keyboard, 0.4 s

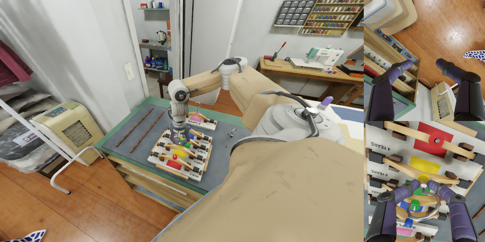R -11 531 395, 0 100 0, -99 0 11, 11, tips 0 -16 146, 0 12 147. L -434 422 -31, 0 100 -1, -91 0 -42, 41, tips 0 29 146, 0 -29 146. Base. Head -48 43. Camera 650, 0 68 73, 100 0 0

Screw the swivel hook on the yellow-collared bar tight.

R> f1 q29 x11 thumb 0 35 -20 index 0 -42 -34
